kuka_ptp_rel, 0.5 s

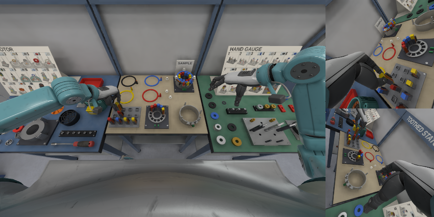R joints 21 45 -1 130 68 -94 -5, 388 -254 252, 0 0 -100, 71 71 0, 96, tips 15 -12 123, 21 106 124, 4 106 125. L joints 42 65 -56 126 45 -58 34, 415 232 154, 0 1 -100, -89 45 1, 2, tips 15 -33 124, 16 -57 126, 6 -44 67. Torso joints 392. Base. Camera 110 0 612, 51 0 -86, 0 -100 0

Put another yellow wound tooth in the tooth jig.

R: PTP_REL {A1 -0.13, A2 0.00, A3 0.03, A4 0.01, A5 -0.04, A6 0.06, A7 -0.05}
L: PTP_REL {A1 12.93, A2 -20.66, A3 -9.75, A4 -12.41, A5 20.29, A6 -1.97, A7 -37.62}
L: GRIP(0.4)
L: SET_middle({middle_x 0.1, middle_y -0.2, middle_z -4.0})
